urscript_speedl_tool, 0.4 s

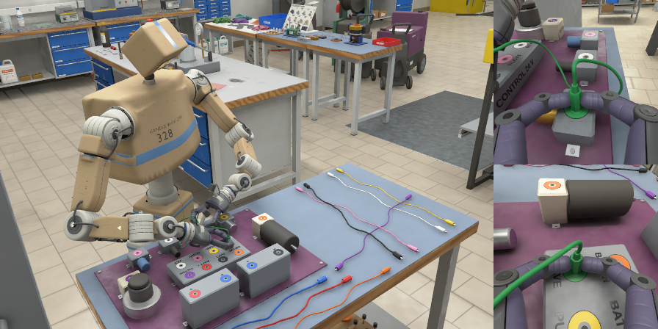R -89 854 1188, 80 48 37, 43 -3 -90, 7, tips 0 -12 129, 0 12 131. L -214 857 1282, -66 33 -68, -71 1 70, 7, tips 0 12 128, 0 -11 130. Base. Camera 906, -2 44 90, 100 4 0

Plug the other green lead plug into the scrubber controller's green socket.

speedl(in_tool([0.027, 0.004, -0.064, 0.06, -0.16, -0.05]), a=5) # right
rq_move(194) # right
set_thumb([0.000, -0.054, 0.023]) # right
set_index([0.000, 0.073, 0.036]) # right
speedl(in_tool([0.034, -0.003, -0.042, -0.02, -0.24, 0.00]), a=5) # left
rq_move(197) # left
set_thumb([0.000, 0.037, 0.008]) # left
set_index([0.000, -0.044, 0.005]) # left
set_base([0.000, 0.000, 0.000])
